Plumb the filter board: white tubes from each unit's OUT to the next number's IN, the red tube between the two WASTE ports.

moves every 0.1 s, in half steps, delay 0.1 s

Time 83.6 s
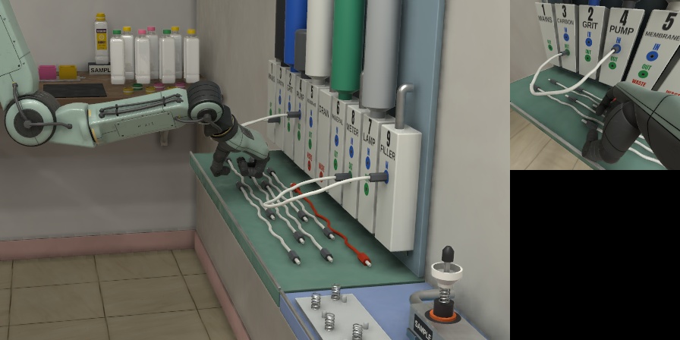C514 R493622713482589543592500539020t522529629i523583631m508553589r486548579e392582668

R501524501503500500500
R500528500
R493528498
R485522495
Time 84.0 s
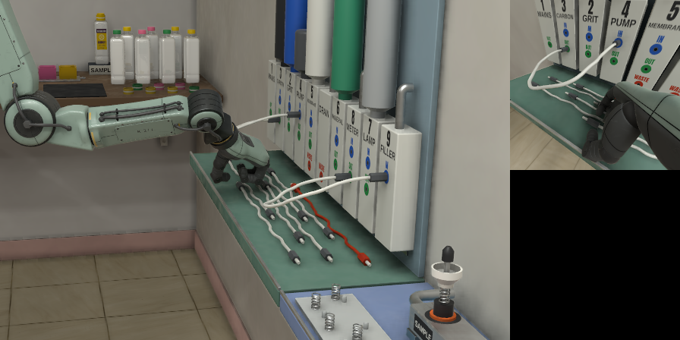C514 R492628713481588544592500540020t522529629i523583631m508553589r486548579e391582668

R472512494
R465502492
R461500490
R465500489
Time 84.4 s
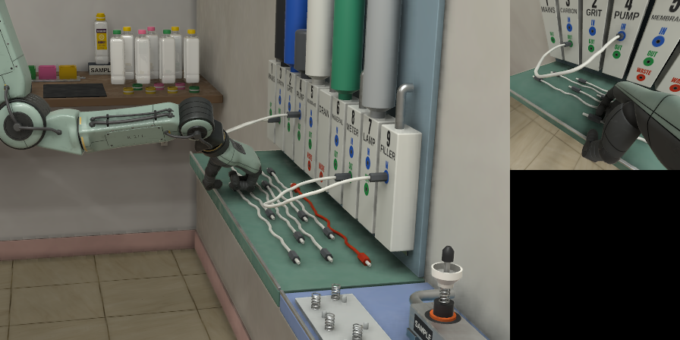C514 R486629711482588544592499539020t522529629i523583631m508553589r486548579e383584668

R483502485
R503502480
R513504479
R513506482
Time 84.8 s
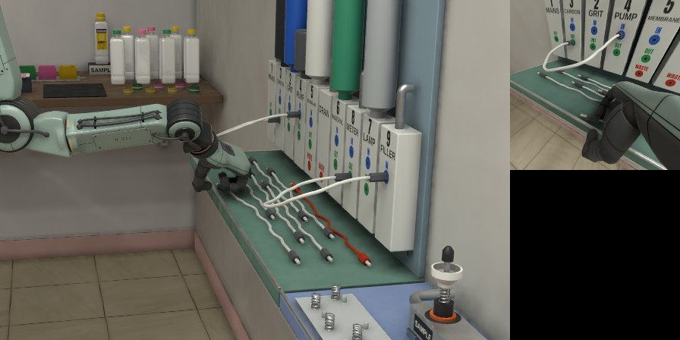C514 R484630707482588544592499539020t522529629i523583631m508553589r486548579e383584667

R507506490
R503506497
hold
hold
